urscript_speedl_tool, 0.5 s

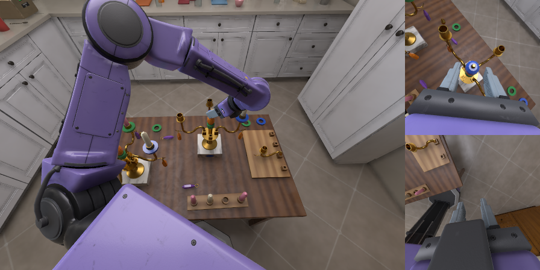R 541 339 170, 0 100 0, 100 0 -10, 35. L 50 444 437, -46 77 45, 70 0 72, 50. Base. Head 29 54. Camera 746, 0 81 58, 100 0 0

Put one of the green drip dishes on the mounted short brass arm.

speedl(in_tool([0.000, 0.000, 0.000, 0.00, 0.00, 0.00]), a=5) # right
rq_move(159) # right
speedl(in_tool([0.067, 0.020, -0.007, 0.46, -0.19, -0.60]), a=5) # left
rq_move(37) # left
set_base([0.000, 0.000, 0.000])
set_head([0.00, 0.00])
